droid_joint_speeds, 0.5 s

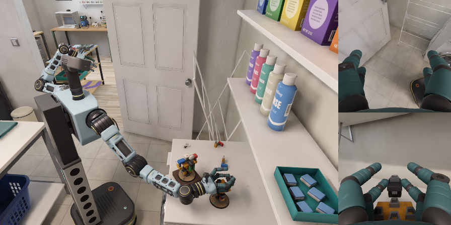R joints 16 36 73 57 92 -54 0, 405 -800 163, 91 -38 17, -38 -92 0, 45, tips 19 -31 131, 19 30 131, -19 20 134, -19 -20 134. L joints 103 116 -48 121 -60 90 -93, 319 415 401, 71 -22 -66, -31 -95 -2, 112, tips 19 66 131, 19 -66 131, -19 -66 131, -19 66 131. Torso joints 679. Base. Camera -236 -1133 958, 54 64 -54, 76 -65 -1

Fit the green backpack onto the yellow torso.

[0.00, 0.00, 0.00, 0.01, 0.00, 0.00, 0.01, 0.60, 0.000, 0.000, 0.000, 0.000, 0.000, 0.000, 0.000, 0.000, 0.000, 0.000, 0.000, 0.000, 0.00, 0.00, 0.00, 0.00, 0.00, 0.00, 0.00, 0.00, 0.000, 0.000, 0.000, 0.000, 0.000, 0.000, 0.000, 0.000, 0.000, 0.000, 0.000, 0.000, 0.000, 0.000, 0.000, 0.000]
